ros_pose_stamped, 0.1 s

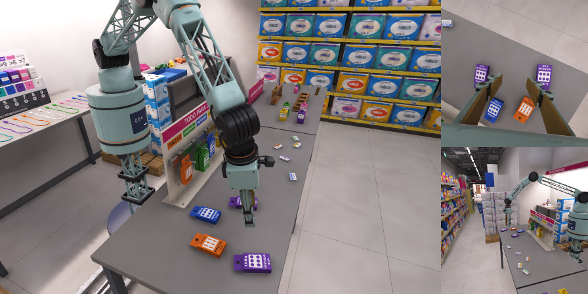R 902 -387 982, 8 18 -98, 30 -94 -15, 74. Base. Camera 1068 -979 1574, -36 79 -50, 91 41 -1
pose: {position: {x: 0.9023, y: -0.3868, z: 0.9824}, orientation: {x: -0.984, y: -0.149, z: -0.055, w: 0.084}}
gripper: {position: 0.0737}
base: {forward: 0.0000, left: 0.0000, turn_left: 0.000}

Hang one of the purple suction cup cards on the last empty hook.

pose: {position: {x: 0.9257, y: -0.4410, z: 0.9774}, orientation: {x: -0.972, y: -0.166, z: -0.155, w: 0.064}}
base: {forward: 0.0000, left: -0.0002, turn_left: 0.000}
